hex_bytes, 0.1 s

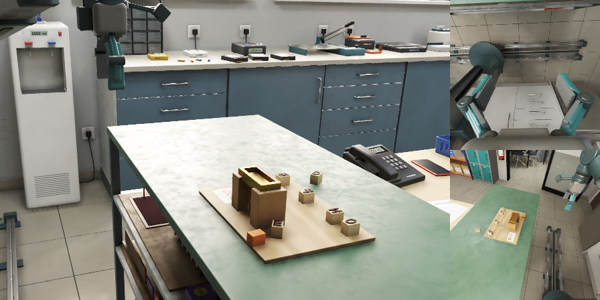R -193 160 827, 0 100 0, 40 0 -92, 96. Base. Camera 469, 1 31 95, 100 -3 0

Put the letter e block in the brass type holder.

8008008008008008000008007D8800
